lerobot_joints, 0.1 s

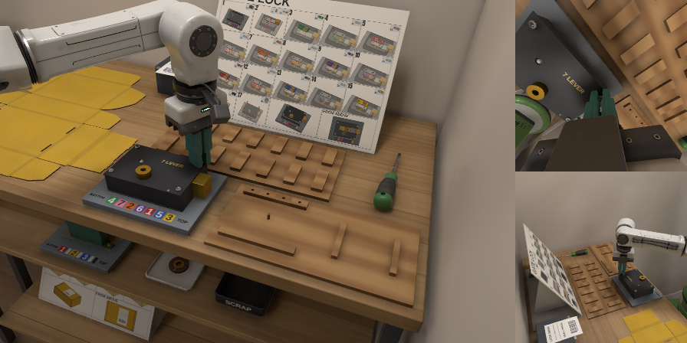R joints -75 46 98 105 -46 -94 -97, 698 44 922, 1 0 -100, 91 -40 1, 8. Torso joints 609. Base. Camera 155 -299 1368, 74 31 -60, 41 -91 4
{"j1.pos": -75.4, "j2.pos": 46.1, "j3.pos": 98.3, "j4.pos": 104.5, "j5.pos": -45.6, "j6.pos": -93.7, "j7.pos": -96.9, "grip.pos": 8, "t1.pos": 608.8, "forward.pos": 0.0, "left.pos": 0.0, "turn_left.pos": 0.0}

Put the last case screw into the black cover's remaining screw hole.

{"j1.pos": -72.3, "j2.pos": 52.5, "j3.pos": 102.5, "j4.pos": 103.6, "j5.pos": -50.7, "j6.pos": -88.8, "j7.pos": -73.7, "grip.pos": 0, "t1.pos": 608.7, "forward.pos": 0.0, "left.pos": 0.0, "turn_left.pos": 0.0}
